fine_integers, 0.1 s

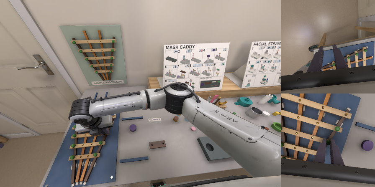R 381 152 44, 16 2 -99, 11 -99 0, 14. L 290 460 196, 0 0 -100, 100 -9 0, 30. Base. Head -7 45. Camera 151 -10 542, 70 -9 -71, -13 -99 0
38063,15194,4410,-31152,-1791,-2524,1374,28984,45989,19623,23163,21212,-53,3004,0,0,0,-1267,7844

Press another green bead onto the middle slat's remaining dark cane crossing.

38066,15188,4415,-31163,-1779,-2523,2974,28977,45992,19608,23163,21213,-56,3004,-9,4,1,-1274,7841
